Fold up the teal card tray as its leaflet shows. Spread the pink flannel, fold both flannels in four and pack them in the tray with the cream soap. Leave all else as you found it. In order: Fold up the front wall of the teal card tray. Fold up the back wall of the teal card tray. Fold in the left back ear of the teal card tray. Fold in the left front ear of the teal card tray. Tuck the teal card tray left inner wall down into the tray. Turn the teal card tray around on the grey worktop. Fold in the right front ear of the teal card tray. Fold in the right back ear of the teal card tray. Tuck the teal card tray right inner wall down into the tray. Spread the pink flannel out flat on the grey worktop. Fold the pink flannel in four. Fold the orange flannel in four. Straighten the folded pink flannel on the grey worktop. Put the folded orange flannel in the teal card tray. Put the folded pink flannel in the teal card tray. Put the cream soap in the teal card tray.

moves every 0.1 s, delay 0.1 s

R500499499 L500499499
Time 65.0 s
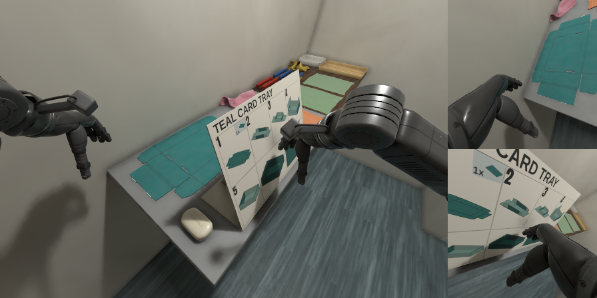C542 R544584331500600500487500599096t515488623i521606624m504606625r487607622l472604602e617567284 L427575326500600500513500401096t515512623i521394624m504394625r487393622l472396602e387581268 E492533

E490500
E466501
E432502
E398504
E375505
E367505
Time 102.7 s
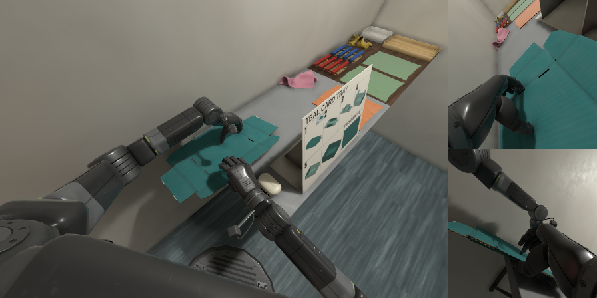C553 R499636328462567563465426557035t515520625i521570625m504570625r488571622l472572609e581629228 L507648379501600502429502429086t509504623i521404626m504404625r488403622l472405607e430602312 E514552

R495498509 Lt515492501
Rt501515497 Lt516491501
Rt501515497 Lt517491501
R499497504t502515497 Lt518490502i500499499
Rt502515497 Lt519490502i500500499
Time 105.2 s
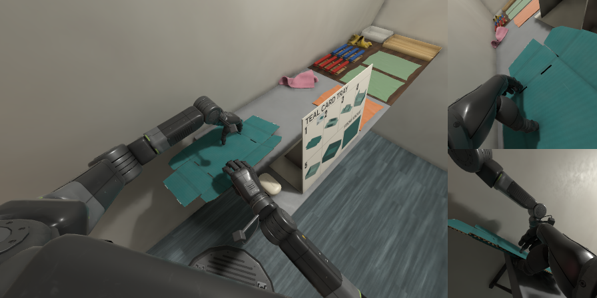C553 R503638325462567564465426557029t516526624i521570625m504570625r488571622l472572609e583629223 L506648379500600500429500430085t521504624i520403626m504404625r488403622l472405607e430602312 E514552

R505510495t502506499 Lt501483502
R505512496 Lt500483502
R505514496t501505499 Lt499483501
R504514497t500504499 Lt499484501
R504515497t499503499 Lt498484501i501502501
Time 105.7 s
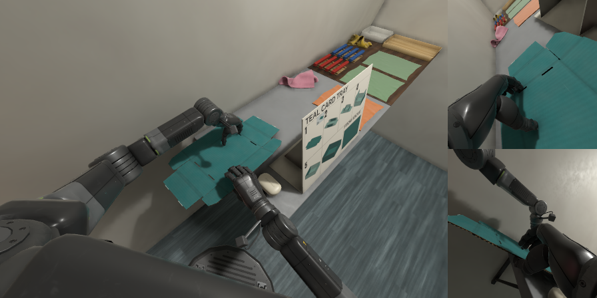C553 R505644323461566564465425557027t518527624i521570625m504570625r488571622l472572609e581629218 L507649378500600500429500429081t519501625i521407625m504404625r488403622l472405607e430602311 E514552

R504515498t499501500 Lt498486501i501500501
R503515498t498500500 Lt497487501i501499501
R502513499t498499500 Li500499500
R502509500 Lt497491500i500498499
R501505500t499499500 Lt497493500m500501500
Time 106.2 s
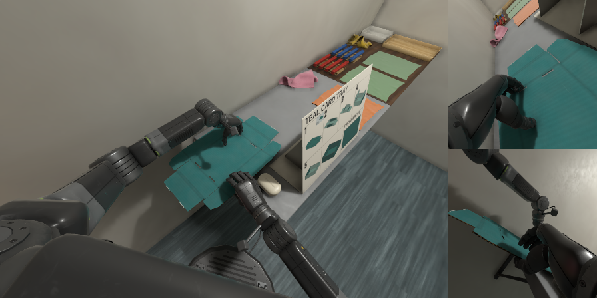C553 R506651321461566564465425557028t516527624i521570625m504570625r488571622l472572609e578630214 L507650378500600500430500429077t517497626i522406626m504404625r488403622l472405607e430603311 E514552

Lt497494500
Rt500498501 Lt496495500i499499500
Rt500497501 Lt496496500
Lt496497500
L499502501t496497500
L499498501t495498500
L500494500t495499499
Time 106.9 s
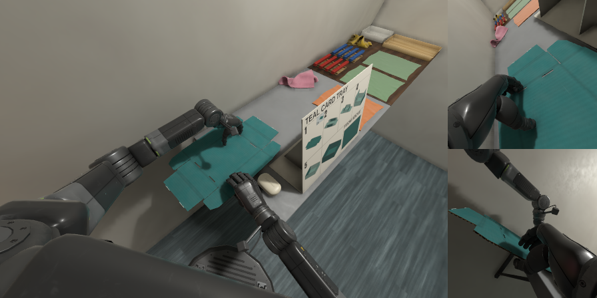C553 R506652321461567564465425557031t515524625i521570625m504570625r488571622l472572609e578630214 L507650378500600500430501429078t516497625i521404625m504404625r488403622l472405607e430603311 E514552

L502489498t497501499
L504488494501497499500t502505499
L505492491501491499500t503506500
L508497486500485500500
L510499483500482500500
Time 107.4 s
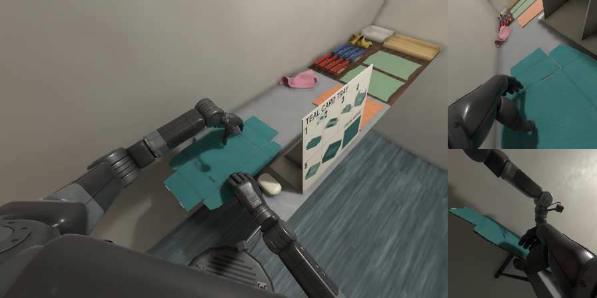C553 R506652321461567564465426557031t515524625i521570625m504570625r488571622l472572609e578630214 L508646375501600502435502424082t514501624i521404625m504404625r488403622l472405607e429603310 E514552

L511499483500482500500
L510500484500482500500
L508502488500486500500
L506507492
L503509496
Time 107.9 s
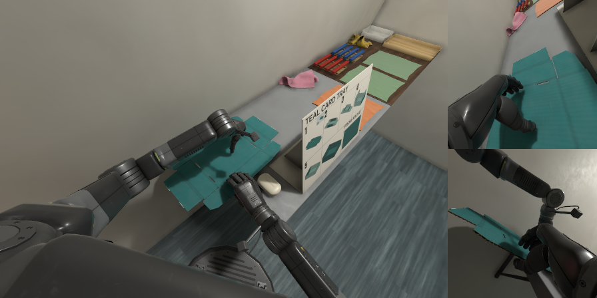C553 R506652321461567564465426557031t515524625i521570625m504570625r488571622l472572609e578630214 L512647368501600502459502409083t515502624i521404625m504404625r488403622l472405607e434609306 E514552

L502510498
L500509499
L500507500
L500506500e498499500
L500507499
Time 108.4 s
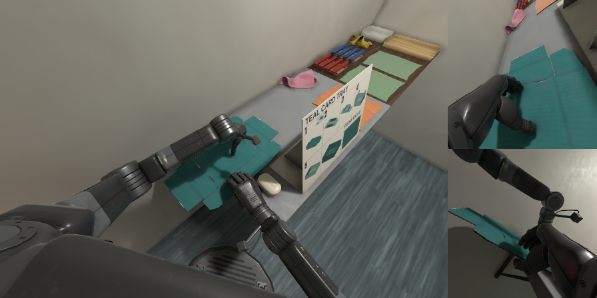C553 R506652321461567564465426557031t515524625i521570625m504570625r488571622l472572609e578630214 L513650368501600502459502409084t515503624i521404625m504404625r488403622l472405607e435611305 E514552

Lt501499500
L499507499m500499500
Lt502498500
hold
L499507499
Lt502497501m501499501
R500499499501500501500
R499498497502500501500
R498495495504500502500 Lt502497501
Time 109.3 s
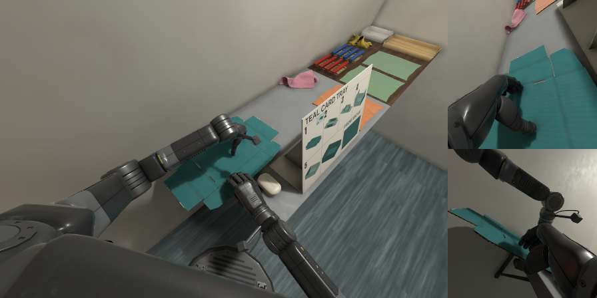C553 R506652321461566564465425557031t515524625i521570625m504570625r488571622l472572609e577630214 L513650368501600502459502409084t514503624i521404625m504404625r488403622l472405607e435610305 E514552

R499492496505500503500
R499491497 Lt502497501
R500489500
R500488500 Lt502497501
R500487501t500502499
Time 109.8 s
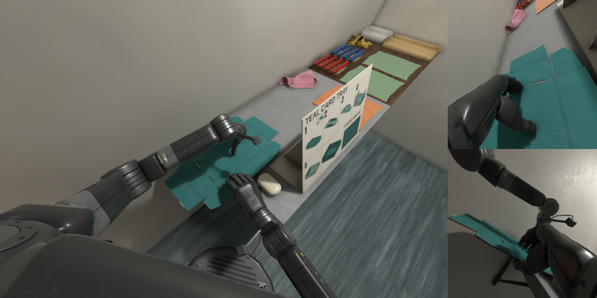C553 R506648319459562567468421552033t515522625i521570625m504570625r488571622l472572609e575630210 L513650368501600502459502409084t515503624i521404625m504404625r488403622l472405607e435610306 E514552

R499487502 Lt502496501
R498487503t501505499 Lm500498500
R497487503t501507499 Lt502496500
R497487503t501510499
R497488504t501511499
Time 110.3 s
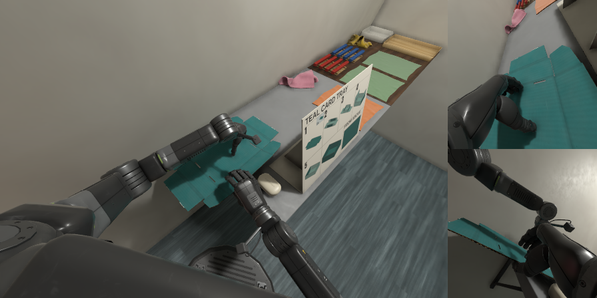C553 R505643320459562567468421552037t515517625i521570625m504570625r488571622l472572609e577630212 L513650368501600501459501409084t515503625i521404625m504404625r488403622l472405607e435610306 E514552

R496488505t501513498 Lt503495501
R496490505t501515498
R497492505t501516497
Rt501517497
Rt501517497 Lt504494501
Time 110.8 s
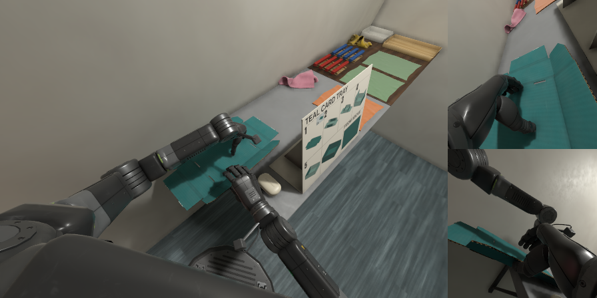C553 R503639322459562567468421553037t515518625i521570625m504570625r488571622l472572609e578630215 L513650368501600501459501409085t514503624i521404625m504404625r488403622l472405607e435610306 E514552

Rt501517497
Rt501516497
Rt501516497 Lt505494501
Rt500515497
hold
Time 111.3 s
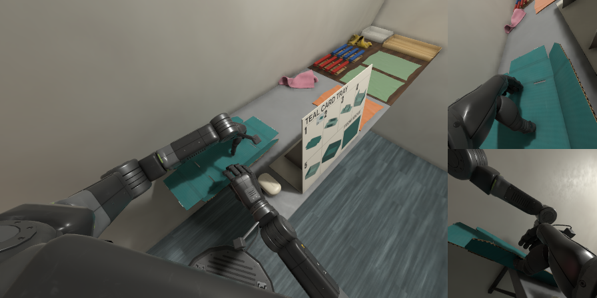C553 R503639322459562567468421552031t516524625i521570625m504570625r488571622l472572609e578630216 L513650368501600501459501409084t514503624i521404625m504403625r488403622l472405607e435610306 E514552

Lt505493501m499500500
R500499501t500511497
hold
Rt500510497 Lt506493501
hold
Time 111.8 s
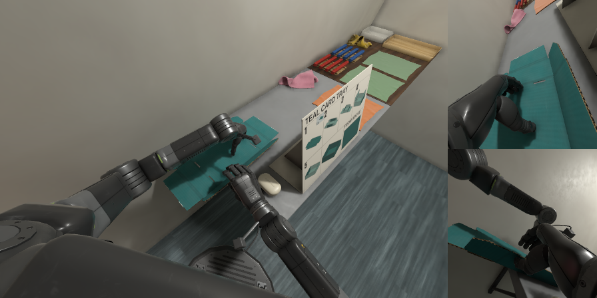C553 R503639322459562567468421552028t515526624i521570625m504570625r488571622l472572609e578630216 L513650368501600501458501409084t514503624i521404625m504403625r488403622l472405607e435610306 E514552

R499498502t500509497 Lm500501500
R498496504t501509498
R496494506t501508498
R494493507 Lt507493501
R493494508
R493494508t500508498 Lm499502501
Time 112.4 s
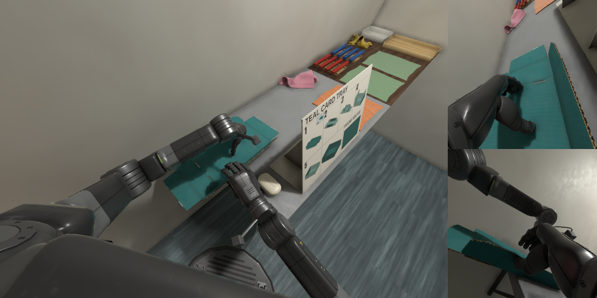C553 R501637324459562567468421552030t515525624i521570625m504570625r488571622l472572609e578630218 L513650368501600501458501409084t514503624i521404625m504403625r488403622l472405607e435610306 E514552

R493495508 Lt507493502
R493496509
R493498509t501508499
R493499509t501507499 Lt507494501m500502500
R493500509
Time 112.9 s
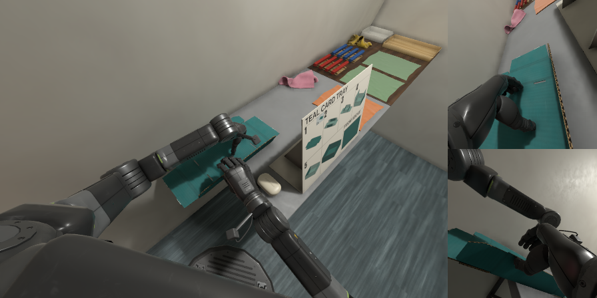C553 R498635327459562567468421552030t515525624i521570625m504570625r488571622l472572609e576631223 L513650368501600501458501409083t514501625i521404625m504403626r488403622l472405607e435610306 E514552

R493501509 Lt508495501m500503500
R494502508e495501508
R495502506t501506499e496501506 Lt508495500
Re498501504
R499502503 Lt508496500
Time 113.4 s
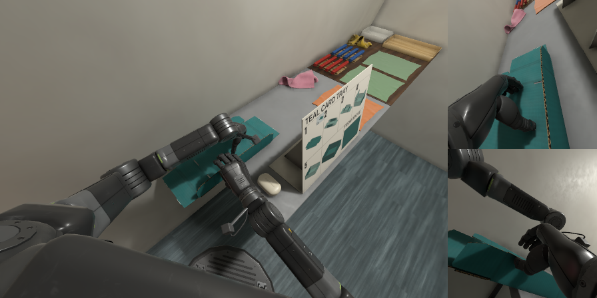C553 R495634330459562567468421552029t514525624i521570625m504570625r488571622l472572609e574631227 L513650368501600501458501409082t515501625i521404625m504404625r488403622l472405607e435610306 E514552

R500502502t502505499 Lm501502500
hold
Rt502504500 Lm501501500
R501502500 Lt506497501
R503501498 Lt505497501
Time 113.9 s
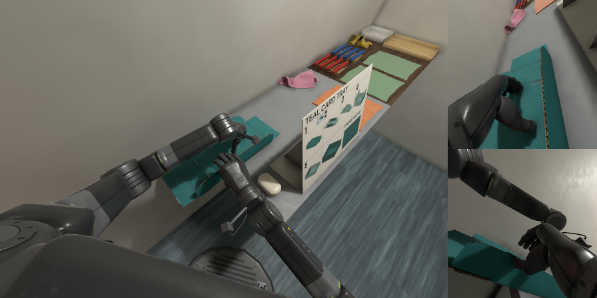C553 R495634330459561567468421552029t515525624i521570625m504570625r488571622l472572609e574631227 L513650368501600501458501409082t517501624i521404625m504405625r488403622l472405607e435610306 E514552

R505502495
R507502493t501503499
R509503492t501502499 Lt504498500
R510504491 Lm499500500
R510505491
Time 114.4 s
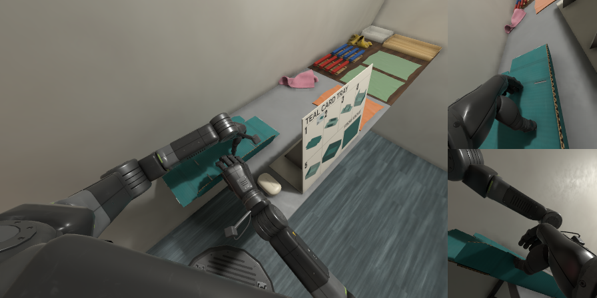C553 R498634327459561567468421552029t516525624i521570625m504570625r488571622l472572609e576631224 L513650368501600501458501409082t517501625i521404625m504405625r488403622l472405607e435610306 E514552

R509505491t500501500 Lt503498501m499499501
R507505493
R506505495t499500500
R504504498 Lt503499500
Rt499500500
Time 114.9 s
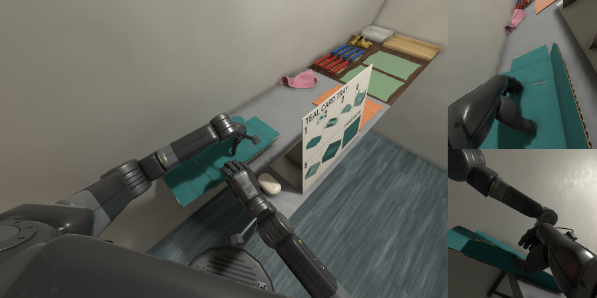C553 R501636324459562567468421552029t516526624i521570625m504570625r488571622l472572609e578630219 L513650368501600501458502409081t516501625i521404625m504405626r488403622l472405607e435610306 E514552

R501501500t499499500 Lt503500500m500498500
hold
Lm501498500
Lt503500500
hold
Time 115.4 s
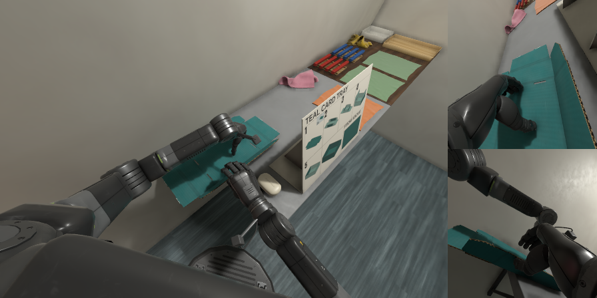C553 R502637323459562567468421553030t515524624i521570625m504570625r488571622l472572609e578630218 L513650368501600501459502409082t516501625i521404625m504405625r488403622l472405607e435610306 E514552

R500499502t500500501 Lt502501500
Lm500498500
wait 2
R501500501 Lt502501500m500498500
R502502500t500501499
R504504498
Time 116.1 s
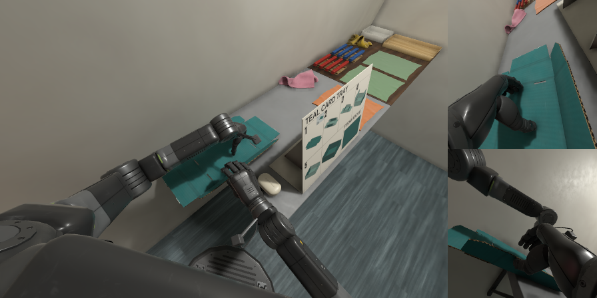C553 R502637323459562567468421553031t515523625i521570625m504570625r488571622l472572609e578630218 L513650368501600501459502409083t515501624i521404625m504404625r488403622l472405607e435610306 E514552

R505507495 Lt502502500
R507510493
R507512493
R506513494
R504511497
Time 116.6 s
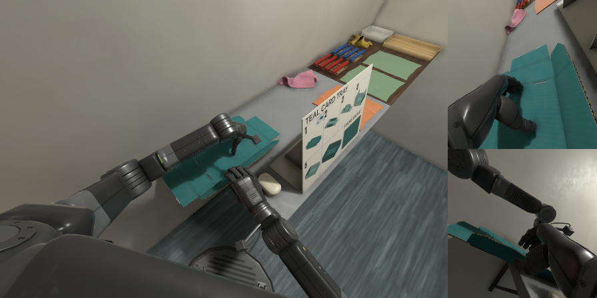C553 R504641321459562567468421552031t515524624i521570625m504570625r488571622l472572609e578630214 L513650368501600501459502409083t515502625i521404625m504404625r488403622l472405607e435610306 E514552

R502509498
Lt501502500
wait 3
L499502499t501503500
L498497499501500500500
L495495502
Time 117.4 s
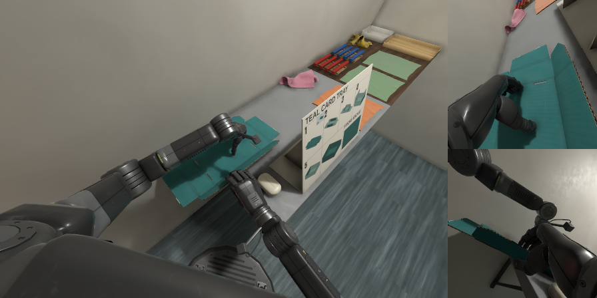C553 R505644320459562567468421553031t515524624i521570625m504570625r488571622l472572609e577630211 L513650368501600501459501409083t515502625i521404625m504403625r488403622l472405607e435610306 E514552

L493494506501501500500m500501500
L490496510501503500500t499498500
L489498511500504500500
R498499500 L491501509m500501500
R495497501 L495504505
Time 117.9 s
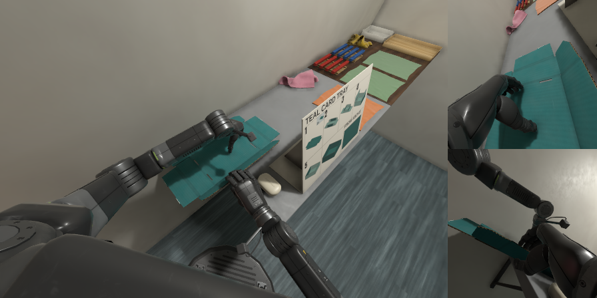C553 R505644320459562567468421553031t515524624i521570625m504570625r488571622l472572609e577630211 L510648371501600502456502410085t515503625i521404625m504403625r488403622l472405607e432608306 E514552

R493494502 L498508501
R492492502 L499510500
R493491503
R494490505
R495489507 L499507499t500498500
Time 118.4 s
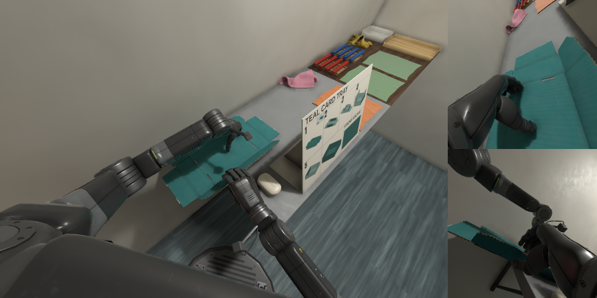C553 R502641321459562567468421553031t515524624i521570625m504570625r488571622l472572609e576630213 L508650373501600502455502411085t515504624i521404625m504404625r488403622l472405607e432608306 E514552

R494489507
R494490508
R493491509 Lt500497500
R493492510
R492493510 Lt501496501
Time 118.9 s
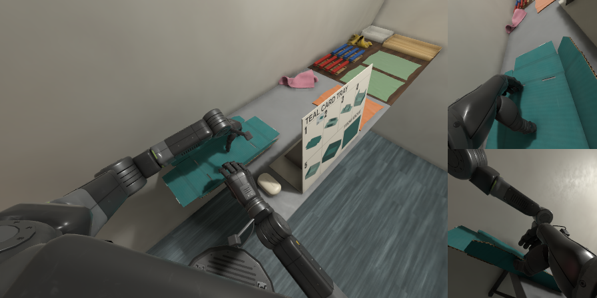C553 R499637324459562567468421553033t515522624i521570625m504570625r488571622l472572609e576631219 L508650373501600502455502411085t515504624i521404625m504404625r488403622l472405607e432608306 E514552

R492495510t501504500 L499507499t501496501
R491496510t501505500
R491497511 Lt501496501m500501501
R491499511t501506499 Lt502495501
R492500512t500507499
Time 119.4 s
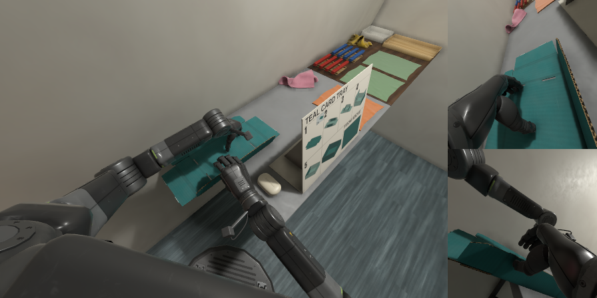C553 R495635328459562567468421553034t515520625i521570625m504570625r488571622l472572609e573632225 L508650373501600502455502411085t513504624i521404625m504403625r488403622l472405607e432608307 E514552

R491501511t500508499
R492502512 Lt505495501m500502500
R492504511t499508499 Lt506496501m499503500
R492506511 Lt507496501
R493507511 Lt508497501
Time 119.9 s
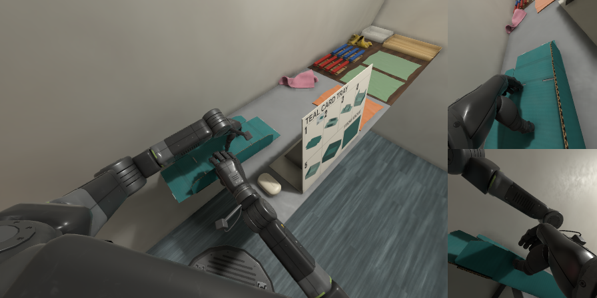C553 R491635333459562567468421553032t516523625i521570625m504570625r488571622l472572609e569632229 L508650373501600502455502411083t511502624i521404625m504403625r488403622l472405607e432608307 E514552

R495507509 Lt509497501m500502500
R496506507t500505499 Lt510498501
R498504505t499504499 Lt510498501
Rt499503499 Lt510498501
Rt500502499 Lt511498501
